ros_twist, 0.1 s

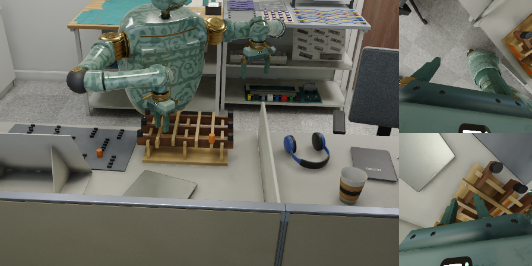R 477 -180 166, 0 0 -100, -96 -28 0, 38. L 333 327 234, 0 0 -100, 0 -100 0, 110. Base. Camera 1801 -699 1007, -76 39 -52, 45 89 1

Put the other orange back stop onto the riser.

right_twist: {linear: {x: -0.131, y: -0.197, z: -0.003}, angular: {x: 0.04, y: 0.03, z: 1.41}}
right_gripper: {position: 0.038}
left_twist: {linear: {x: 0.000, y: 0.000, z: 0.000}, angular: {x: 0.00, y: 0.00, z: 0.00}}
left_gripper: {position: 0.110}
cmd_vel: {linear: {x: 0.000, y: 0.000}, angular: {z: 0.00}}
